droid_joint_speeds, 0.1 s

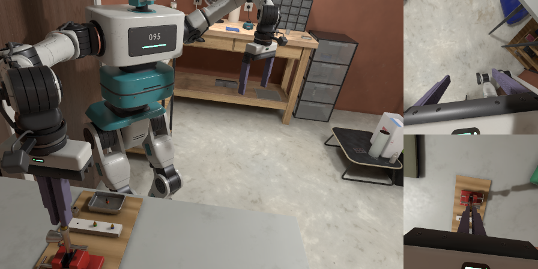R joints 94 47 -75 41 78 -103 -138, 564 -507 187, 0 0 -100, -74 -67 0, 7. L joints -33 133 41 110 123 -78 43, 410 272 228, 0 0 -100, 0 -100 0, 128. Torso joints 336. Camera 990 -607 629, -58 62 -52, 68 72 10

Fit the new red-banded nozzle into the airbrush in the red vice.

[-0.05, 0.02, 0.01, 0.04, 0.00, 0.03, 0.02, 1.00, 0.00, 0.00, 0.00, 0.00, 0.00, 0.00, 0.00, 0.00, 0.000]
